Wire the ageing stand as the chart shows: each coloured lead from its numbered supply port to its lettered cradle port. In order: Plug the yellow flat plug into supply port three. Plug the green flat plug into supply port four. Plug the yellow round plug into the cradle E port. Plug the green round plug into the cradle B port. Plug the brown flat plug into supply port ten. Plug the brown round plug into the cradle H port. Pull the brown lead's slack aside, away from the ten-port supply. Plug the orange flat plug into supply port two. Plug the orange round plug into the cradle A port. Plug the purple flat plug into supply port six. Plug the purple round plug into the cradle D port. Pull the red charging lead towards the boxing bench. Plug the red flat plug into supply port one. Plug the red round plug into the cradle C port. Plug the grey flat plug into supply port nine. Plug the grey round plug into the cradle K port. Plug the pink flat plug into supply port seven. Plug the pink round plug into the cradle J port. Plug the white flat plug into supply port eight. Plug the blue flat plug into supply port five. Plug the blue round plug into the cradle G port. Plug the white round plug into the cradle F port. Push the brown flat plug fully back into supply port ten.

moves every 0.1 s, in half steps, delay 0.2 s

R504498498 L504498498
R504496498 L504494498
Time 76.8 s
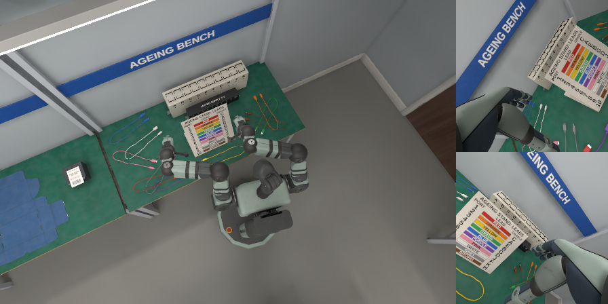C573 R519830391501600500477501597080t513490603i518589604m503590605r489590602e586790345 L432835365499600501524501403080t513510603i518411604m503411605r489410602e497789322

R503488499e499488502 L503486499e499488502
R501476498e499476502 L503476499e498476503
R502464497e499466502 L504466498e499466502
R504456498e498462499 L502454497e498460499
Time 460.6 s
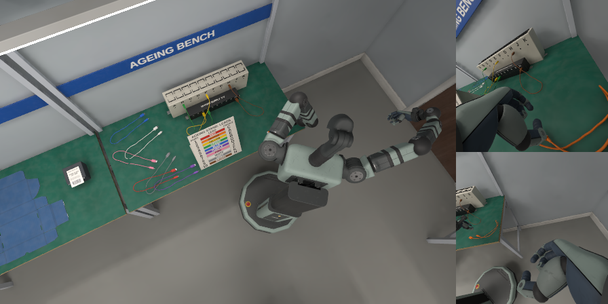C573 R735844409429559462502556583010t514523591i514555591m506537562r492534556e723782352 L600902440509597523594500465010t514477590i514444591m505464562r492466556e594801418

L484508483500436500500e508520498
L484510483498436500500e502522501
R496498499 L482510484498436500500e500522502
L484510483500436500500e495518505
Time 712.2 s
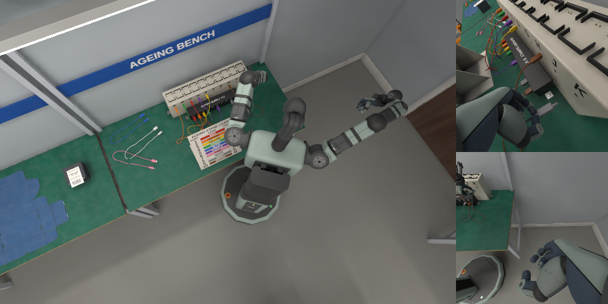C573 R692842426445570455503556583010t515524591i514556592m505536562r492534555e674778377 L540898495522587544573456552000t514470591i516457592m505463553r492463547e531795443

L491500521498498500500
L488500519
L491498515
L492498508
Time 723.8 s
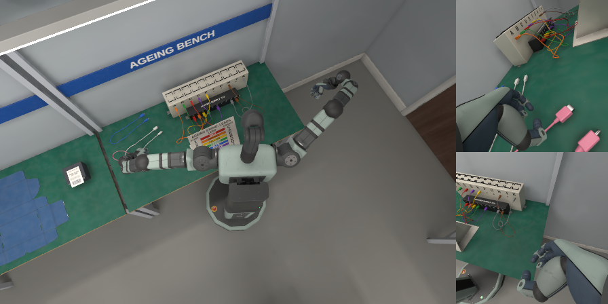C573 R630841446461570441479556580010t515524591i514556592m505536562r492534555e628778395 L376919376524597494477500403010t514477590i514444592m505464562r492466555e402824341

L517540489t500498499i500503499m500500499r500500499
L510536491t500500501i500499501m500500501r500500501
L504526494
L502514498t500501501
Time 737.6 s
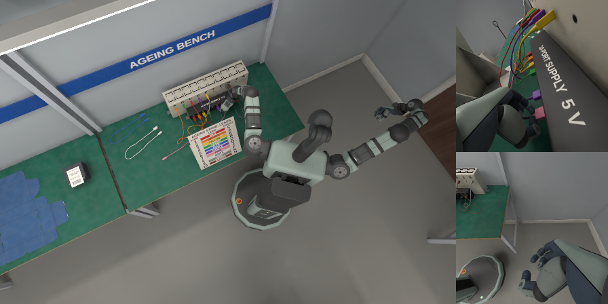C573 R716842413445570455503556583010t515524591i514556592m505536562r492534555e698778366 L500920466492598517565492576000t510468590i516456592m505462553r492463547e536818435

L503500487
L503498489t504492495i502509494
Lt504492495i502508495
Lt503494497i501505497m500500501r500501501
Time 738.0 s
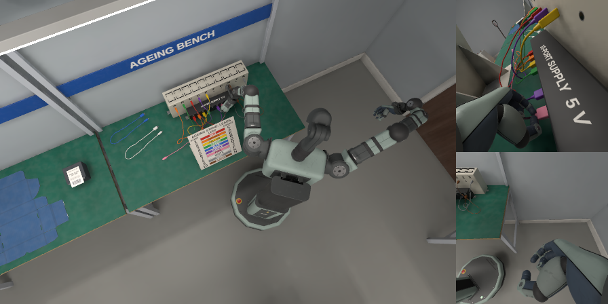C573 R715842414445570455503556583010t515524591i514556592m505536562r492534555e698778366 L500920465492598518565491576000t512469591i516457591m505462552r492463547e536816436

Lt503493497i501506497m500501502
L499498496r500501502
Lt503494497i501504497m500501503r500501502
Lr500501503
hold
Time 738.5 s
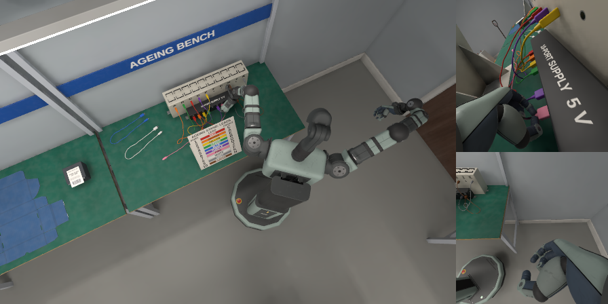C573 R715841414445570455503556583010t515524591i514556592m505536562r492534555e698778366 L500920465492598518565492576000t512470591i516458592m505463555r492465548e536816436

L500498498t503493497i501506497m500500501
hold
Lt503492496i501507496r500499499
hold
Lt503490495i501508495m500499499
Lt503492496i501506496
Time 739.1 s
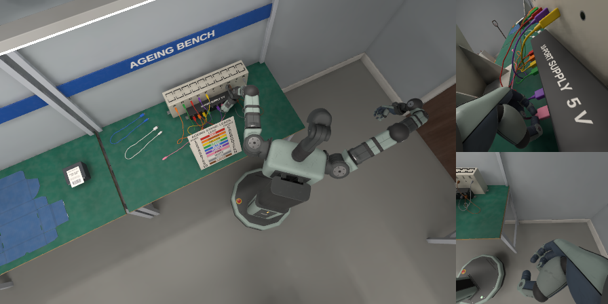C573 R715841414445570455503556583010t515524591i514556592m505536562r492534555e698778366 L500920465492598518565492576000t513470591i517458592m505463556r492465550e536816435

Lt502498498i499498498m500500502r500501502
Lt502505500i498489500m500501505r500501504
Lt502507500i498488500m500500504r500501505
Lt502508500i499488500m500499503r500501504
L498500499i499495500m500500502
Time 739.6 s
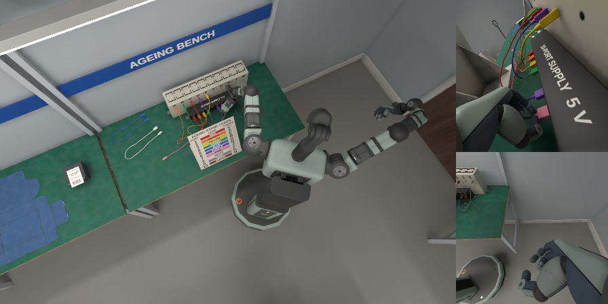C573 R715842414445570455503556583010t515524591i514556592m505536562r492534555e698778366 L500920465492598518565492576000t513470591i516454591m505463558r492465551e536816435

Lm500500502
Lt500499500
L498484492i500501500m500500501
L501460485
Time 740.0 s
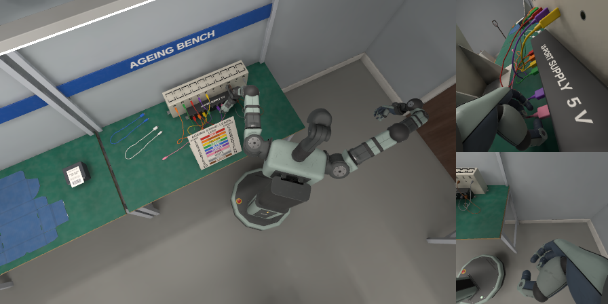C573 R715842414445570455503556583010t515524591i514556592m505536562r492534555e698778366 L500920465492598518565492576011t515478591i514444591m505463562r492466555e536816435

L499436480503496503500
L496416476504494507500
L489406474503492512500
L483400471503488514500
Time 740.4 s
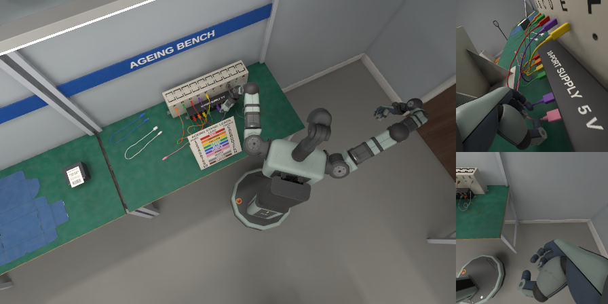C573 R715842414445570455503556583010t515524591i514556592m505536562r492534555e698778366 L500912463490598519564492576010t515476591i514445591m505463562r492466555e535807435

L476400471506486515500
L472402470507484519500
L472410470505482519500
L472420472503484520500
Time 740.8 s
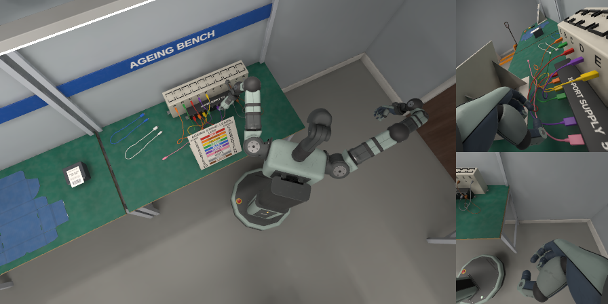C573 R715842414445570455503556583010t515524591i514556592m505536562r492534555e698778366 L497891457480596521558494581009t515476591i514445591m505463562r492466555e535788430

L476436477502488516500
L480452484502490510500
L487472489501494506500
L492490494
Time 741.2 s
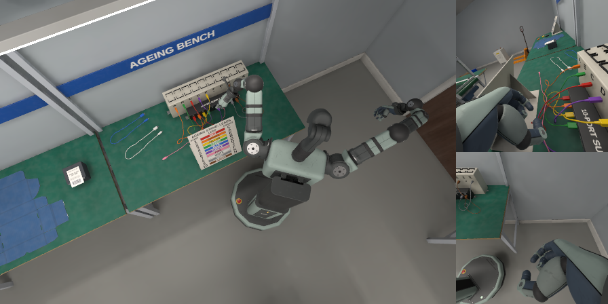C573 R715842414445570455503556583010t515524591i514556592m505536562r492534555e698778366 L491872451463591521548499588009t515476591i514445591m505463562r492466555e536775424

hold
hold
hold
hold
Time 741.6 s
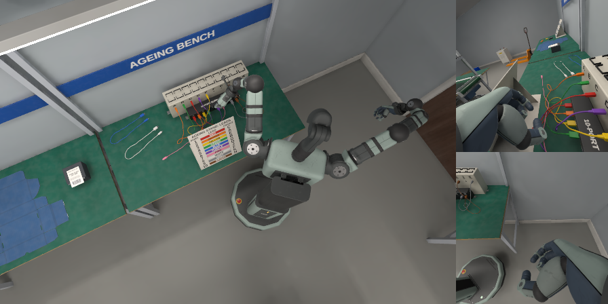C573 R715842414445570455503556583010t515524591i514556592m505536562r492534555e698778366 L490869450461590520546500589009t515476591i514445591m505463562r492466555e536775424

B500501501
B500510505
B501524512
B501538519
B500548524
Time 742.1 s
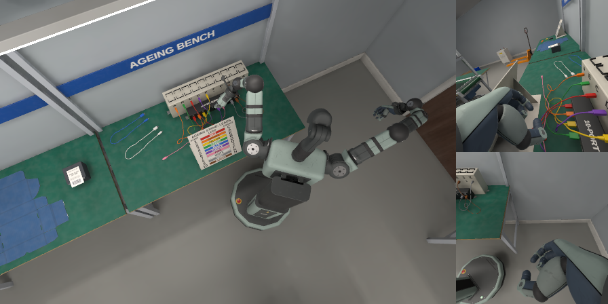C573 R715842415445570454502556583010t515524591i514556592m505536562r492534555e696778367 L489869449461590520546500589009t515476591i514445591m505463562r492466555e534775424

B500552527
B500551526
B501544523
B501532517
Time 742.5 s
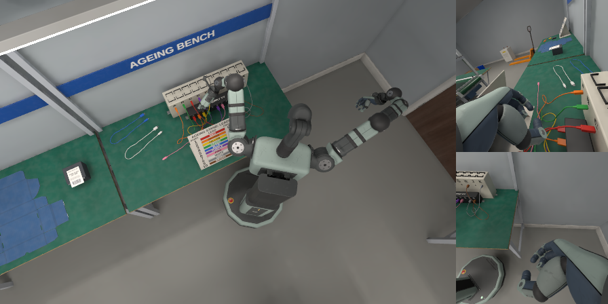C573 R687841429449570450497556583010t515524591i514556592m505536562r492534555e674777379 L459870448460590517540500592009t515476591i514445591m505463562r492466555e508775425

B500517509
hold
hold
hold
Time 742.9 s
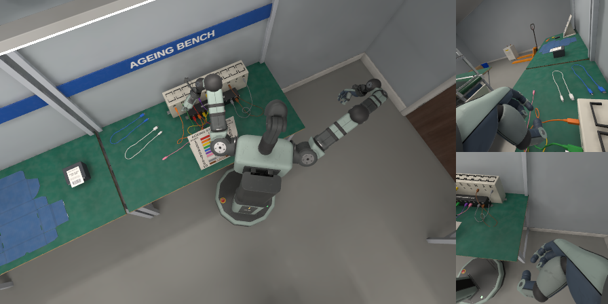C573 R667841438452571448492556583010t515524591i514556592m505536562r492534555e658778387 L439870444460590515535500594009t515476591i514445591m505463562r492466555e489774424

hold
hold
hold
hold
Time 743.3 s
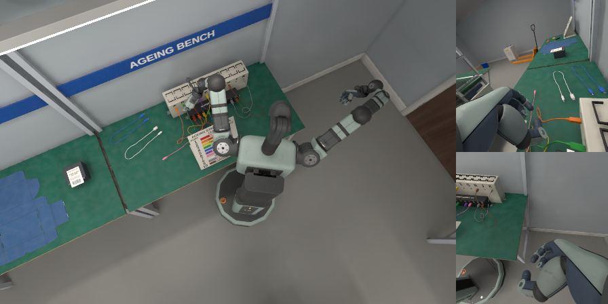C573 R670842437451570448492556583010t515524591i514556592m505536562r492534555e658778387 L441869444459590515535500594009t515476591i514445591m505463562r492466555e490775424

hold
hold
hold
hold
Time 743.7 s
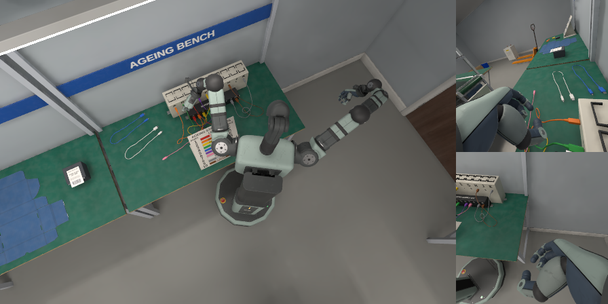C573 R668841437452570448492556583010t515524591i514556592m505536562r492534555e658778387 L440869444459590515535500594009t515476591i514445591m505463562r492466555e489775424

hold
hold
hold
hold
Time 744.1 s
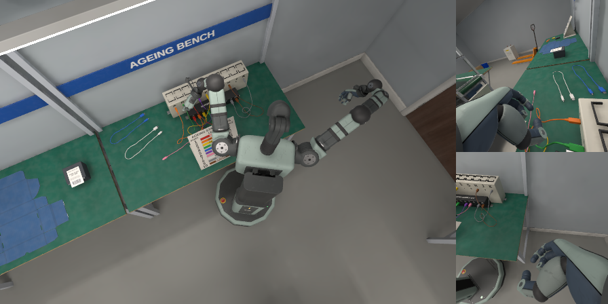C573 R669842437451570448492556583010t515524591i514556592m505536562r492534555e658778387 L440869444459590515535500594009t515476591i514445591m505463562r492466555e489775424

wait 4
L498500496
hold
L498500496
hold
hold
L498500498
hold
hold
L487512477500490500500
L477528454500478500500
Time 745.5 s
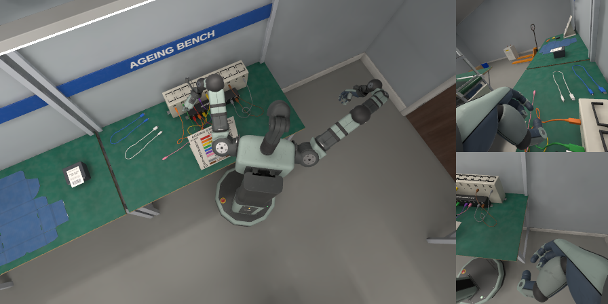C573 R669842437451570448492556583010t515524591i514556592m505536562r492534555e658778387 L440869444459590515535500594009t515476591i514445591m505463562r492466555e489775424

L466542435500468500500
L459550422500460500500
L454556415500458500500
L454558413500456500500
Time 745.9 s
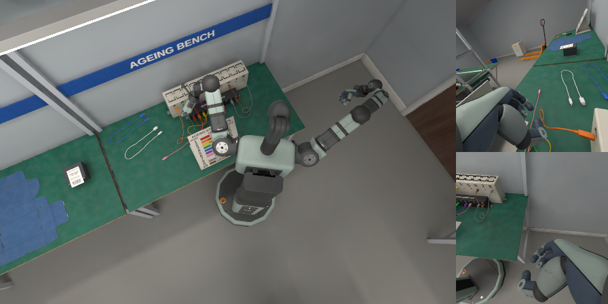C573 R669842437451570448492556583010t515524591i514556592m505536562r492534555e658778387 L435876433457590507516500599009t515476591i514445591m505463562r492466555e478780424

L456560412500456500500
L456560412500458500500
L456560412502458500500
L456562414502458500500
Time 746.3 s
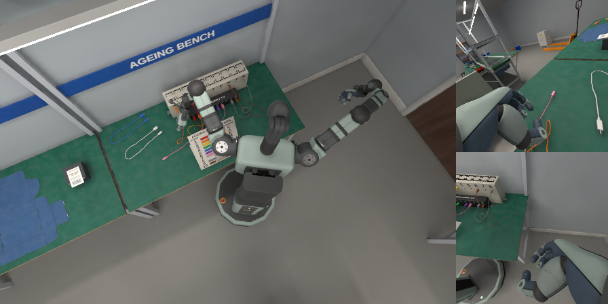C573 R669841437451570448492556583010t515524591i514556592m505536562r492534555e658778387 L425890413457590492483500598009t515476591i514445591m505463562r492466555e461790421

L456566416500460500500
L458568418500464500500
L463568426500470500500
L469564437500476500500
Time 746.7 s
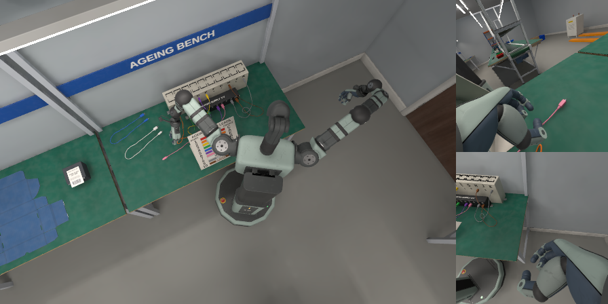C573 R669841437451570448492556583010t515524591i514556592m505536562r492534555e658778387 L416903396460590481456500590009t515476591i514445591m505463562r492466555e449800415

L479552456500484500500
L489540473502492500500
L496522486502496500500
hold
